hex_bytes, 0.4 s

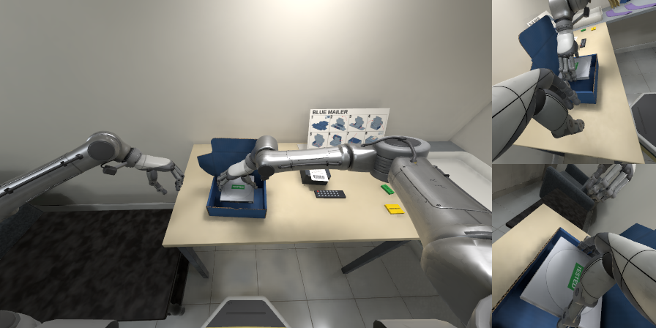R -32 567 415, 3 100 -1, -100 3 5, 104, tips 7 -22 128, 25 124 127, 7 124 128, -11 124 125. L -273 488 358, 12 96 -23, -89 0 -46, 29, tips 15 -28 134, 25 -73 135, 7 -73 135, -11 -74 132. Base. Head 0 45. Camera 666, 0 71 70, 100 0 0

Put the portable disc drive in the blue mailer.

80B817ABB800800800000800800800800800800800800800800800800800800800800800800B85800800800800800800800800800800800800800800800800800
